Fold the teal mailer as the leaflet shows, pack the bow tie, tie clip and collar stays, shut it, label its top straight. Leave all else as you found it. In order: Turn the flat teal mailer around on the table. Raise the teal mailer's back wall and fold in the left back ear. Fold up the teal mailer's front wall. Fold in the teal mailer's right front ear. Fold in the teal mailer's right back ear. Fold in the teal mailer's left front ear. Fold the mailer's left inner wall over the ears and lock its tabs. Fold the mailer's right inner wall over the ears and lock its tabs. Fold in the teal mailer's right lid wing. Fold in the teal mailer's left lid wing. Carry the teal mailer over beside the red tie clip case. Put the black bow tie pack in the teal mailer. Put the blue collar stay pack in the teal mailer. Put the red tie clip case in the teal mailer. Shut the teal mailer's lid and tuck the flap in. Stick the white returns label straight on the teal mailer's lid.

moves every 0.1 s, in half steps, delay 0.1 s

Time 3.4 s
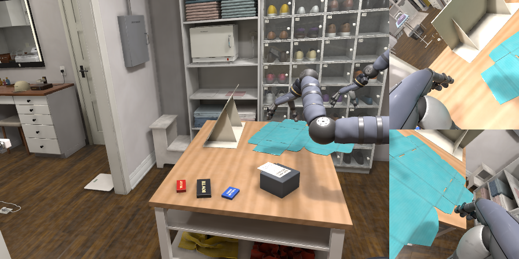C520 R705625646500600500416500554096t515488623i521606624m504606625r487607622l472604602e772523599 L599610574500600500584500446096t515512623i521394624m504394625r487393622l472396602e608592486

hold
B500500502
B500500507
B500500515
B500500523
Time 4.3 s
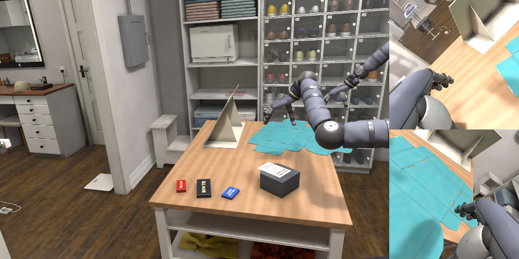C520 R689625643500600500410500544096t515488623i521606624m504606625r487607622l472604602e762523602 L591610559500600500590500456096t515512623i521394624m504394625r487393622l472396602e609592475

B500500554
L500500496 B500500560
B500500564
R498500498 B500500569
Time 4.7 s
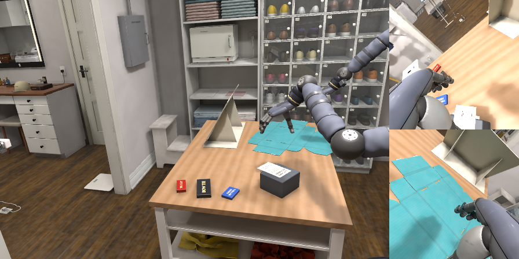C520 R664625634500600500404500528096t515488623i521606624m504606625r487607622l472604602e744523606 L582610534500600500596500472096t515512623i521394624m504394625r487393622l472396602e614593455

B500500573
B500500576
B500500579
L500498498 B500500581
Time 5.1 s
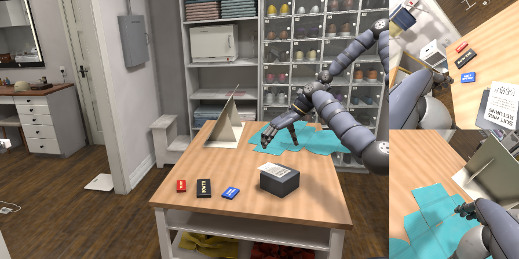C520 R634625616500600500400500506096t515488623i521606624m504606625r487607622l472604602e719523607 L576610501500600500600500494096t515512623i521394624m504394625r487393622l472396602e625593431

B499500583
B499500584
B500500585
B500500584
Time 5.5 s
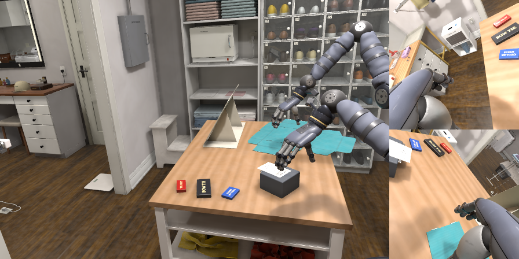C520 R607625588500600500402500481096t515488623i521606624m504606625r487607622l472604602e691523601 L580610462500600500598500519096t515512623i521394624m504394625r487393622l472396602e644593407

B500500583
B500500581
L502500500 B500500579
B500500576
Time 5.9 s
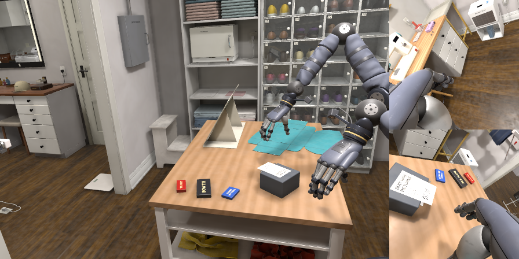C520 R587625555500600500410500457096t515488623i521606624m504606625r487607622l472604602e665523588 L592610426500600500590500543096t515512623i521394624m504394625r487393622l472396602e668593388

B500500573
B500500568
B500500564
L500498502 B500500559
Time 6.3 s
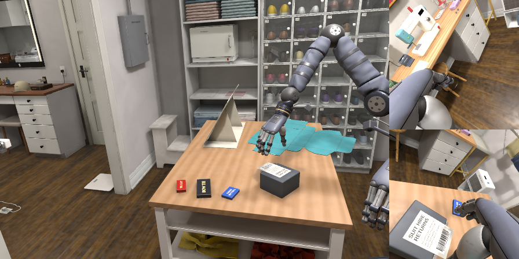C520 R577625522500600500421500439096t515488623i521606624m504606625r487607622l472604602e646523571 L610610398500600500579500561096t515512623i521394624m504394625r487393622l472396602e693593377

R500500502 B500500553
L500500502 B500500547
R500500502 B500500541
B500500535
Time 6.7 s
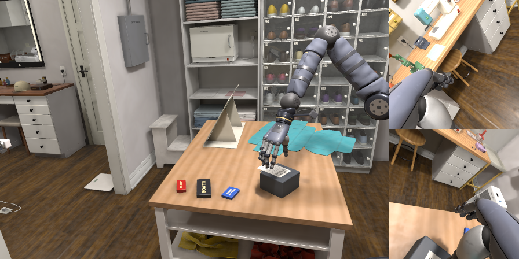C520 R574625498500600500431500427096t515488623i521606624m504606625r487607622l472604602e634523557 L626610381500600500569500573096t515512623i521394624m504394625r487393622l472396602e712593373

B500500528
R500500502 B500500521
L498498502 B500500514
R500500504 B500500507
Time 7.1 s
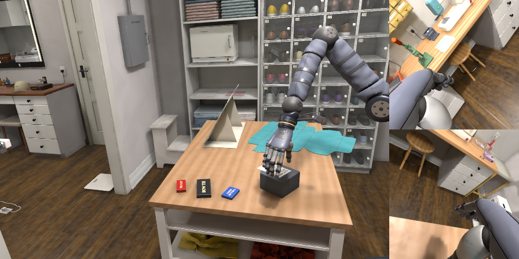C520 R575625486500600500437500422096t515488623i521606624m504606625r487607622l472604602e629523548 L636610373500600500563500578096t515512623i521394624m504394625r487393622l472396602e723593372

L498500502 B497500502
B491500499
B483500499
B474500499
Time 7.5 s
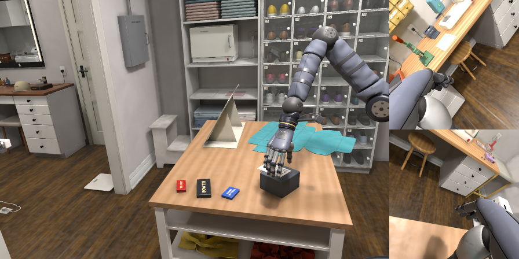C520 R576626487500600500438500422096t515488623i521606624m504606625r487607622l472604602e630523549 L637611374500600500562500578096t515512623i521394624m504394625r487393622l472396602e725593373

B466500499
B459500499
B452500500
R502498502 L502498502 B446500500
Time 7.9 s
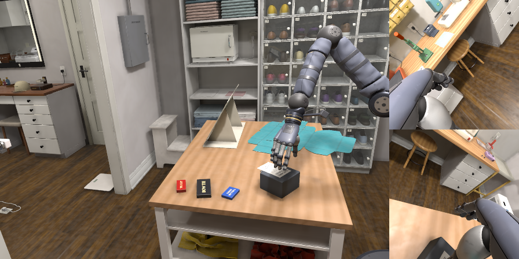C520 R586625500500600500438500422096t515488623i521606624m504606625r487607622l472604602e638523560 L647610387500600500562500578096t515512623i521394624m504394625r487393622l472396602e733593384

B441500499
B437500499
B434500499
B432500499
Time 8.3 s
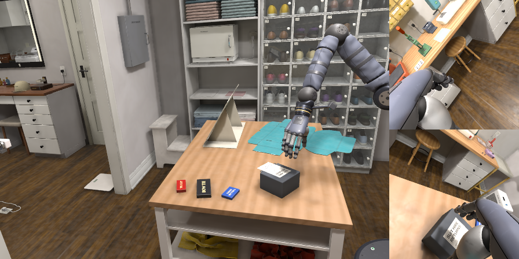C520 R602625521500600500438500422096t515488623i521606624m504606625r487607622l472604602e654523580 L663610408500600500562500578096t515512623i521394624m504394625r487393622l472396602e749593404

B430500499
B429500499
B430500499
B432500499
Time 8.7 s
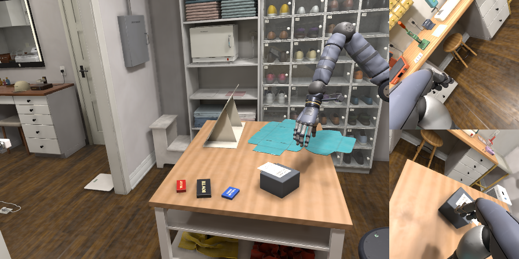C520 R621625546500600500437500422096t515488623i521606624m504606625r487607622l472604602e673523604 L682610432500600500563500578096t515512623i521394624m504394625r487393622l472396602e768593428

B434500499
B438500500
B442500500
B448500499
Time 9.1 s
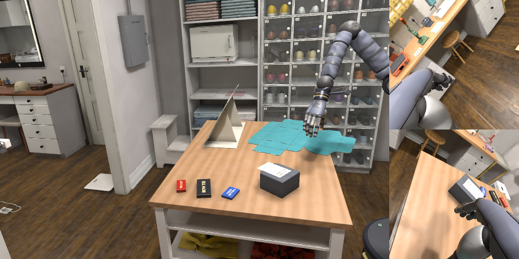C520 R639625568500600500437500422096t515488623i521606624m504606625r487607622l472604602e692523626 L700610454500600500563500578096t515512623i521394624m504394625r487393622l472396602e785593450

B454500499
B461500499
B468500500
B476500500
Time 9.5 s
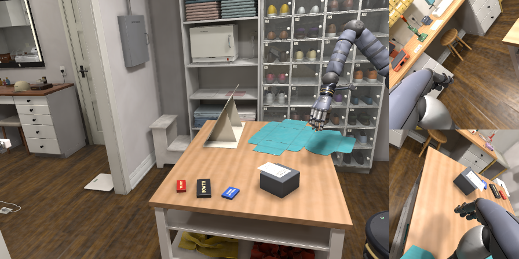C520 R651625583500600500437500422096t515488623i521606624m504606625r487607622l472604602e705523643 L711610469500600500563500578096t515512623i521394624m504394625r487393622l472396602e798593466

B484500500
B492500500
B498500497
B502500491
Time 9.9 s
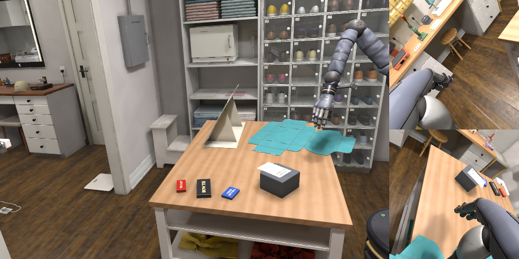C520 R655625588500600500437500422096t515488623i521606624m504606625r487607622l472604602e710523649 L715610474500600500563500578096t515512623i521394624m504394625r487393622l472396602e803593472

B504500482
B505500473
R500500504 L498498504 B506500465
B507500458
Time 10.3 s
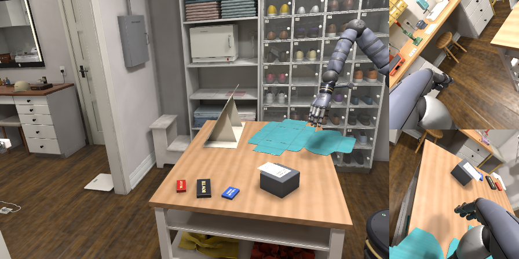C520 R654625596500600500432500426096t515488623i521606624m504606625r487607622l472604602e711523652 L707610478500600500568500574096t515512623i521394624m504394625r487393622l472396602e796593472

B509500451
B510500444
R500500500 B511499437
R500500502 L500500502 B511499432
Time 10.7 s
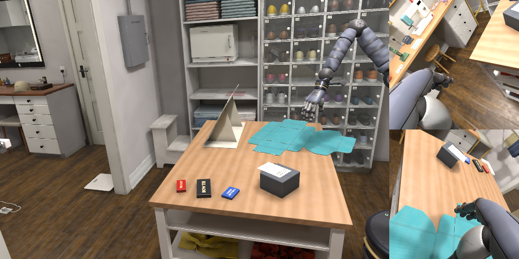C520 R653625617500600500422500438096t515488623i521606624m504606625r487607622l472604602e719523663 L687610493500600500578500562096t515512623i521394624m504394625r487393622l472396602e776592472

B512499428
B513499425
L500500502 B514499422
R500500500 B514499420
